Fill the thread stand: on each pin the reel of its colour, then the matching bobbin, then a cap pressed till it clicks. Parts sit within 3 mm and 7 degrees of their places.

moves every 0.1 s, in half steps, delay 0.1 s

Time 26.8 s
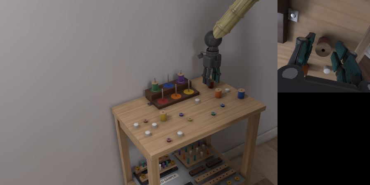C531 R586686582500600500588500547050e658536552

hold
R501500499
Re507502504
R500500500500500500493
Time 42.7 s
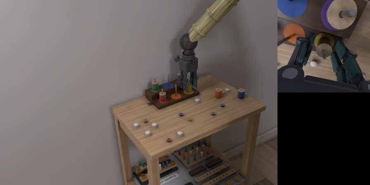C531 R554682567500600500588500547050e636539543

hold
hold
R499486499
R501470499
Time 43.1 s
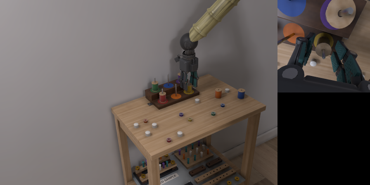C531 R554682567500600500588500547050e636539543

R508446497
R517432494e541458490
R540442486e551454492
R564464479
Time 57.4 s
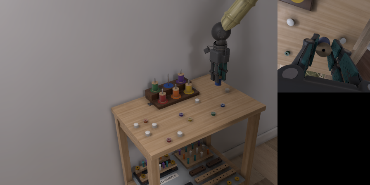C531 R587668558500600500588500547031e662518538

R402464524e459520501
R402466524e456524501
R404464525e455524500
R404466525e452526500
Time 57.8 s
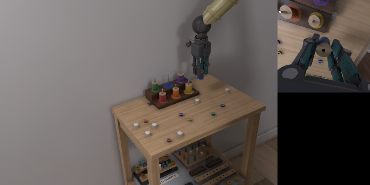C531 R563659564500600500588500547031e651524539

R404464525e449528500
R402468524e445532499
R402470524e441536497
R405478524e439542496
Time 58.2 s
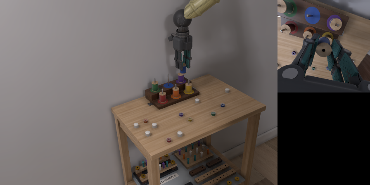C531 R544653569500600499588500547031e642529539

R419490521e446542497
R439506516e455538500
R469514508e473524501
R490518501e489512503
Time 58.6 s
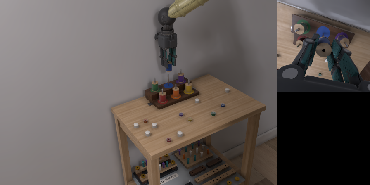C531 R528652573500600499588500547031e630538538

Re499504501
hold
hold
hold
R501504499
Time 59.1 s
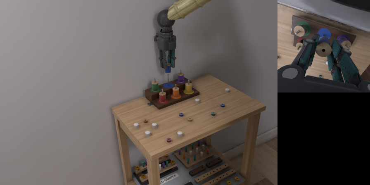C531 R528653573500600500588500547031e629540538

R501506499
R501510499
R500514500
R500518500
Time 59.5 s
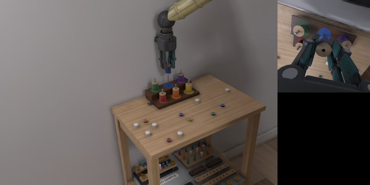C531 R528655573500600500588500547031e628540538

R500524500
R500534500
R500544500
R500552500e489528511
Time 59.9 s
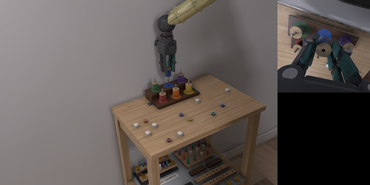C531 R528662573500600500588500547031e626544539

R500552500e489528511
R500542500e490522507
R500528497e492514503
R500516497e496508501
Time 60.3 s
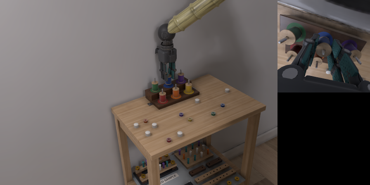C531 R528671573500600500588500547031e624548541

R500508500e497504503
Re499502501
hold
hold
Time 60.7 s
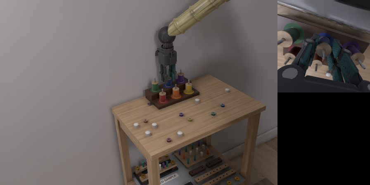C531 R528673573500600500588500547031e623549541

hold
R499502499500500500519
hold
hold
hold
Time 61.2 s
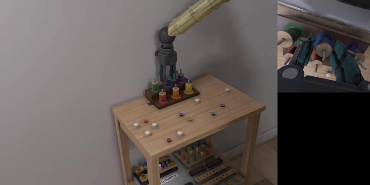C531 R528674573500600500588500547050e623550541

R501498499
hold
hold
hold
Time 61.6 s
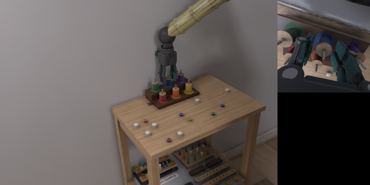C531 R528674573500600500588500547050e623549541

R500484500
R500466497
R503446489
R507438473500500500486
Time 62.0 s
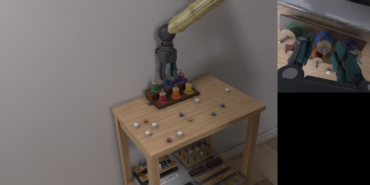C531 R528669573500600500588500547050e624547541

R517456443e520450477
R524484417e516450470
R528510404e504456465
R528524398e496464462
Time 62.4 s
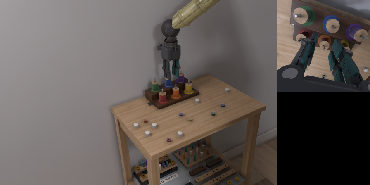C531 R533662556499600500588500547036e628534533

R530536397e489472463
R530540400e483478460
R530540400e479480459
R530542400e475484458
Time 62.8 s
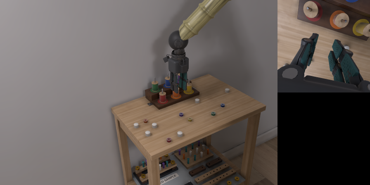C531 R539670537499600500588500547036e626530526

R528544401e469488455
R527548405e465494453
R523550418e463504458
R520550435e463510466
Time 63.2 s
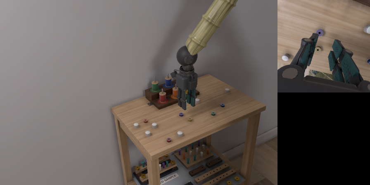C531 R545681514500600500588500547036e617527513

R511540463e473514482
R503526486e483514494
R501512496e493510501
Re499502501
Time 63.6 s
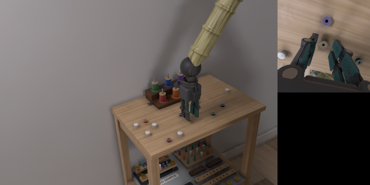C531 R547688509500600500588500547036e613529511

R500498500
hold
hold
hold
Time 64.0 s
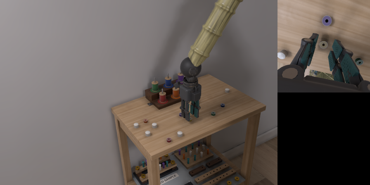C531 R547687509500600500588500547036e613529511

R500502500
R500506500
R500510500
R500512500
R500510500
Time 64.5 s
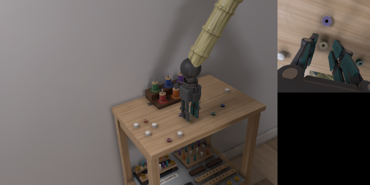C531 R547689509500600500588500547036e612530511

R500510500
R500510500
R500510497
R500508497
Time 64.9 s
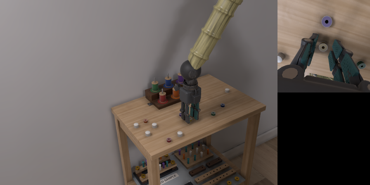C531 R547691510500600500588500547036e610532511

hold
hold
R500498500500500500476
hold
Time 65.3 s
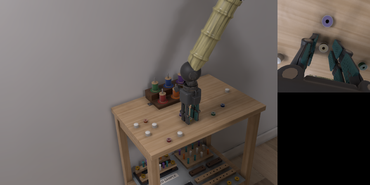C531 R547692509500600500588500547036e610532510

R500500500
hold
hold
hold
R500486503500500500493
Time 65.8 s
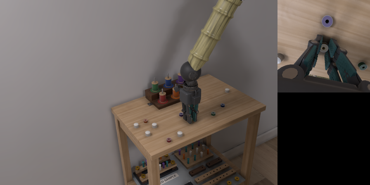C531 R547692509500600500588500547017e610532511

R501472513500500500504
R506456537
R508448562e552480544
R510446583e561484555
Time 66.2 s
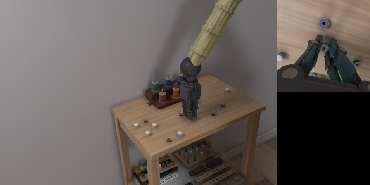C531 R547687513500600500588500547017e614529512

R511452593e559490554
R513456595e557496551
R513456595e554498548
R513458598e551500545
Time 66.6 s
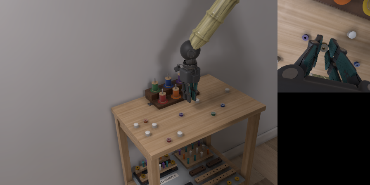C531 R550676532500600499588501547017e628527525

R511460599e547504544
R513466598e544508541
R511472593e538512538
R510486581e527516533
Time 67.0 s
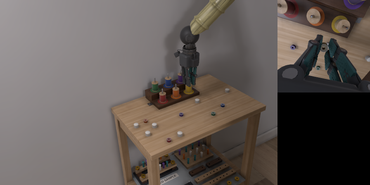C531 R552667553500600499588501547017e638528535

R507500561e514518525
R504512533e501516516
R501516510e494510506
R500510500e494504500
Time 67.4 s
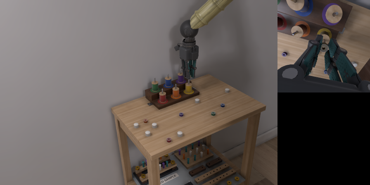C531 R554667567500600499588500547017e642531541

Re496500499
hold
hold
R499502499
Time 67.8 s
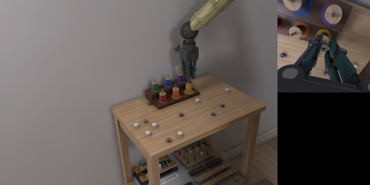C531 R554668567500600500588500547017e642532541

R499504499
R499508499
R499512499
R500518500
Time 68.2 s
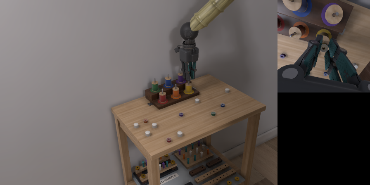C531 R554669567500600500588500547017e641532541

R500522500
R500526500
R500526500
R499518499
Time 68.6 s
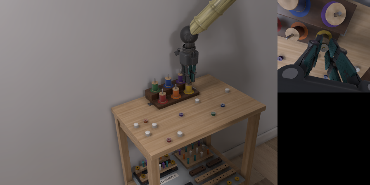C531 R554674567500600500588500547017e639535542

R499508499e499506504
R500502500e501504504
Re501502501
hold
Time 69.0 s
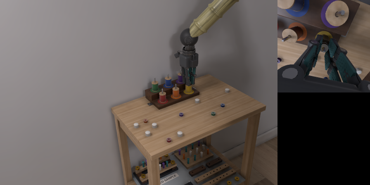C531 R554676567500600500588500547017e638536542

hold
R499500499500500500519
hold
hold
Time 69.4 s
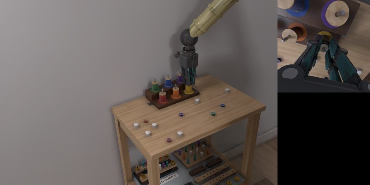C531 R554676567500600500588500547027e638536542

hold
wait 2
R501484499
R503466497
R506446486e523466486
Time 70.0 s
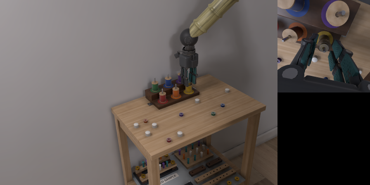C531 R554674567500600500588500547036e639534541

R513438470e528456477
R523456443e523452469
R533484419e513454465
R538512408e499462462
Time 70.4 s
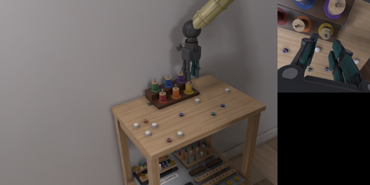C531 R557664560499600500588501547036e644527537

R540530407e489472460
R540540407e480480460
R540544407e470484459
R538548408e462488459
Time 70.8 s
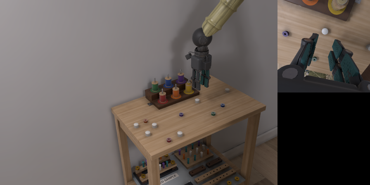C531 R566671538499600500588500547036e640519526

R537552412e455496458
R531554426e452504460
R525552443e453512467
R516540467e463514483
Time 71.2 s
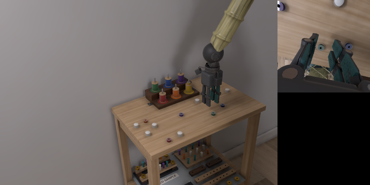C531 R573681522500600500588500547036e632518518

R506526486e479514496
R500512497e492508503
Re497504503
hold
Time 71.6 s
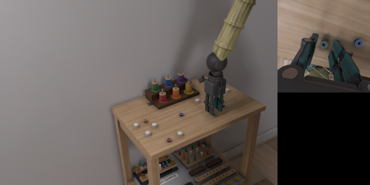C531 R575687518500600500588500547036e626521516

hold
hold
R501504499
R501508499
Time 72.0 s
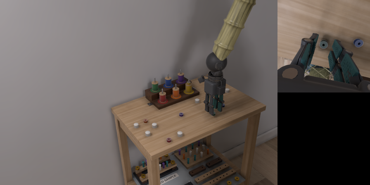C531 R575687518500600500588500547036e626521516

R501510499
R500510500
R500510500
R500510500
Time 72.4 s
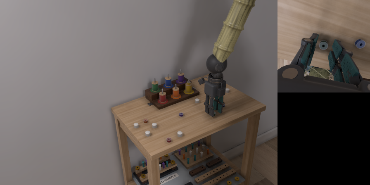C531 R575690518500600500588500547036e624522516

R500510500
R500510500
hold
hold
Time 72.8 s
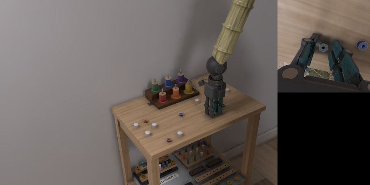C531 R575692518500600500588500547036e623523516

R500500500500500500477
hold
hold
R499500499500500500493
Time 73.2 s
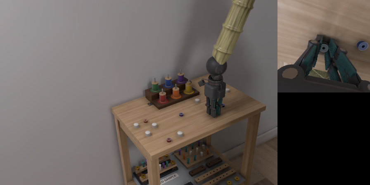C531 R575692518500600500588500547017e623524516

hold
hold
hold
R499486501
R492472506
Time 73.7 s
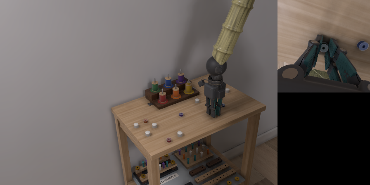C531 R575692518500600500588500547017e623523516

R470456521e533488518
R448448538e535494530
R431448549e528504534
R424452554e516514533
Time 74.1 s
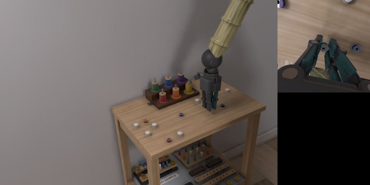C531 R569683522500600500588500547017e628521519

R421456557e507520530
R421458557e499522524
R421460557e492526523
R419460558e487528518
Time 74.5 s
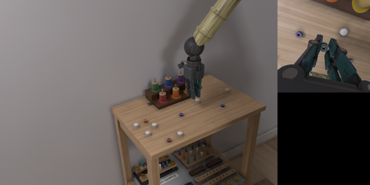C531 R550672535500600499588500547017e630527527

R419462555e482532516
R419462555e477534514
R419462558e473536513
R419462558e469540511
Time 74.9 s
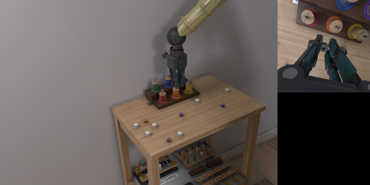C531 R535665546500600499588500547017e627532530

R421466557e463544508
R422472555e459550507
R434488547e460552506
R448504535e466546503
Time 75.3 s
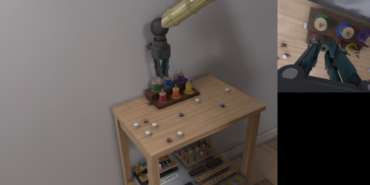C531 R518657559500600499588500547017e619542532

R472514520e479530501
R492516506e490514501
Re499504501
R501502499
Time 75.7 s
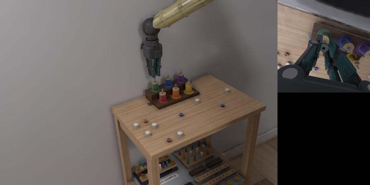C531 R510660564500600500588500547017e614550533

hold
hold
R501504499
R501506499
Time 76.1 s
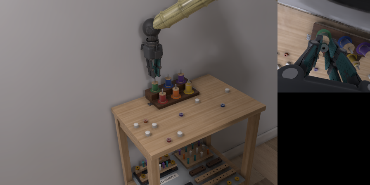C531 R510660564500600500588500547017e614550533

R499510499
R499514499
R500520500
R500522500
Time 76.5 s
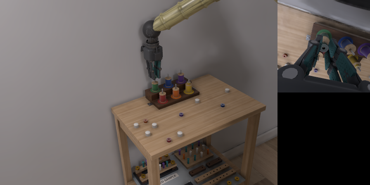C531 R510662564500600500588500547017e614551533

R501524499
R501524499
R500518500
R500510500
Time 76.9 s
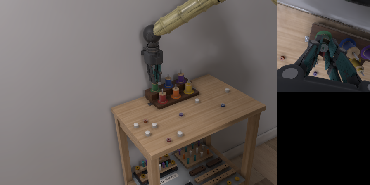C531 R511668564500600500588500547017e612553533

R500504500
hold
hold
R500502500500500500519
hold
